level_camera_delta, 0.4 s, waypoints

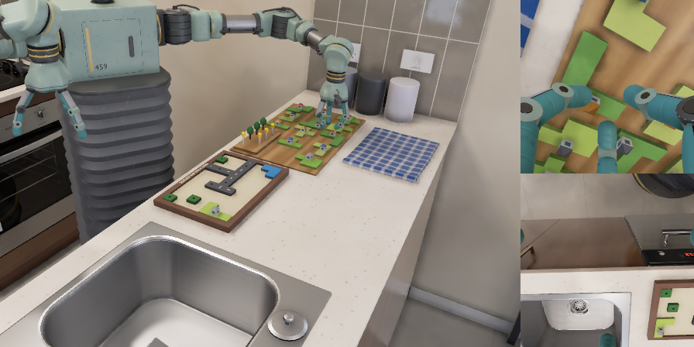R -445 460 999, 0 100 0, 87 0 50, 142, tips 0 -82 147, 71 41 147, -71 41 147. L 262 627 1459, 0 100 0, -87 0 -50, 32, tips 0 24 147, 20 -12 147, -21 -12 146. Base. Camera 694, 2 49 87, 100 -5 0

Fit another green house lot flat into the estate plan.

R500500500 L518513525500496500499t500500500i500500500m500500500 B500500500
